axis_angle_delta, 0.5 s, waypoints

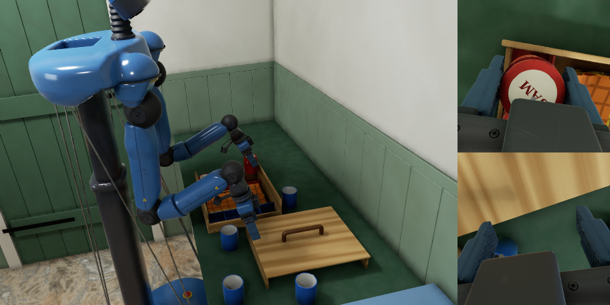R 384 -270 153, 26 -2 -97, -9 -100 0, 91. L 471 258 129, 42 3 -91, 8 -100 1, 64. Base. Camera 231 -1323 955, 7 90 -44, 99 -12 -8

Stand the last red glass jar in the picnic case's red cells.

right position: 0.0 0.0 0.0
left position: 0.1 0.0 -2.6; gripper: 5.7
base: 0.0 0.0 0.0
